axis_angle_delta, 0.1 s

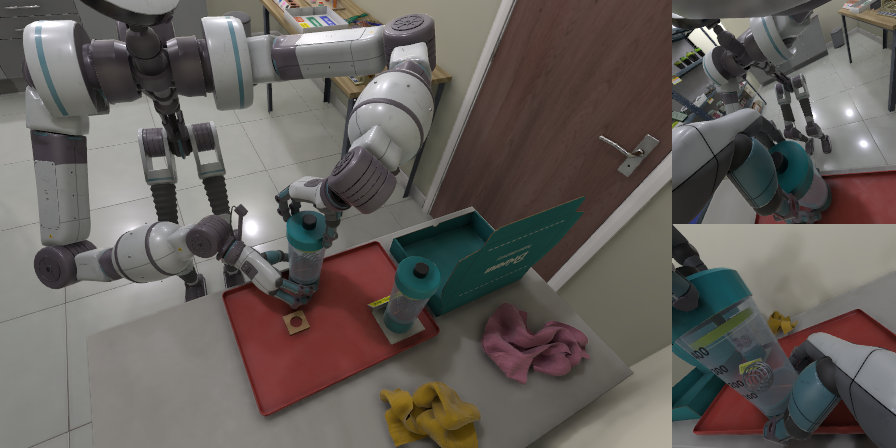R 614 262 38, -1 87 -50, 100 1 1, 75, tips 23 5 153, 30 100 154, 5 101 154. L 609 274 221, 0 -1 -100, 87 49 -1, 89, tips 16 -7 153, 31 -117 155, 6 -117 154. Base. Camera 1112 94 824, -61 29 -74, 33 94 9

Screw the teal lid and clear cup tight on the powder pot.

right position: 0.0 0.0 0.1; rotation: 0.05 0.24 0.97 0.4; gripper: 7.9; thumb: 0.0 -0.2 0.0; index: 0.0 0.4 0.0; middle: 0.0 0.3 0.0
left position: 0.0 0.0 0.0; rotation: 0.23 0.23 -0.95 0.3; gripper: 7.4; thumb: 0.2 -2.2 -0.1; index: 0.0 1.3 0.1; middle: 0.1 0.9 0.0
